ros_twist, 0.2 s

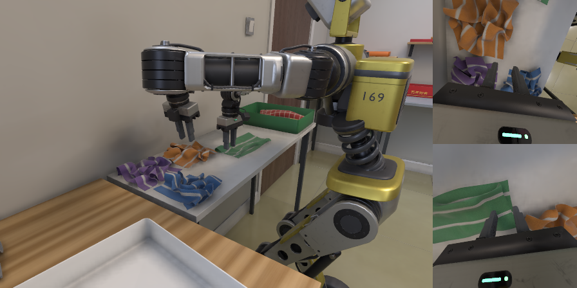R 403 -12 37, -1 0 -100, 3 100 0, 34. L 433 200 124, 1 -24 -97, -100 -3 0, 31. Base. Camera -150 805 413, 57 -75 -35, -79 -61 1

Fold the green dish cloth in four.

right_twist: {linear: {x: 0.000, y: 0.013, z: -0.062}, angular: {x: 0.00, y: 0.00, z: 0.03}}
right_gripper: {position: 0.034}
left_twist: {linear: {x: 0.000, y: 0.000, z: 0.000}, angular: {x: 0.00, y: 0.00, z: 0.00}}
left_gripper: {position: 0.031}
cmd_vel: {linear: {x: 0.000, y: 0.000}, angular: {z: 0.00}}
